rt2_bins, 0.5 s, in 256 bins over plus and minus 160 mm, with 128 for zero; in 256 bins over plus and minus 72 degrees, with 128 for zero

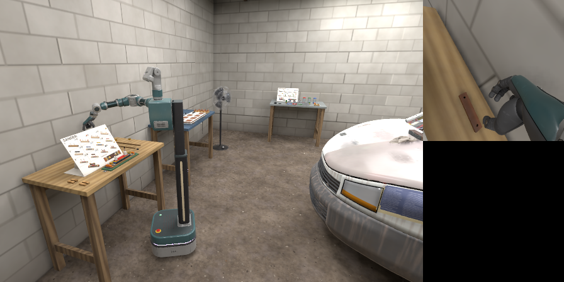R 690 -289 182, -13 0 -99, 99 6 -13, 39, tips 15 20 125, 24 74 125, 6 74 125, -10 40 66, -21 39 60. Base. Camera -130 1754 768, -12 -94 -33, -99 13 0

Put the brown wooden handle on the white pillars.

0 128 128 62 127 128 92 153 128 128 128 128 128 128 128 128 128 128 128 128 128 128 128 128 128 128
